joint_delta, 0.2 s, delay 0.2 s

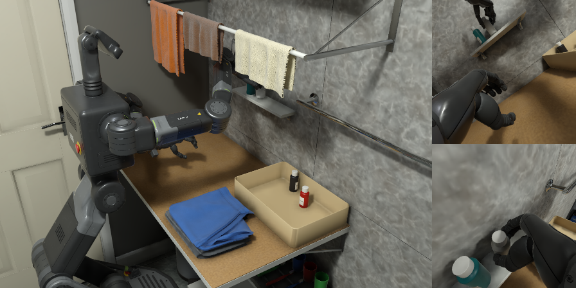R joints 91 8 -63 68 26 -93 120, 688 -48 1212, 61 34 -72, 49 -87 0, 33, tips 15 20 124, 24 68 125, 6 69 125, -10 43 56, -22 42 51. L joints 59 34 -110 132 -34 -94 98, 388 53 926, 66 -11 -74, -73 12 -67, 50, tips 15 -14 124, 21 -79 125, 4 -80 125, -13 -80 122, -27 -82 109. Torso joints 330. Base. Camera -346 -1392 1806, 46 76 -46, 85 -52 -1

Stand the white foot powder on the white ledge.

R498501500502499501501485t502520495i499490497m500489496r500500500l501499501 L500500500500500500500501t501501500i500499500m500500500l500500500 B500500500
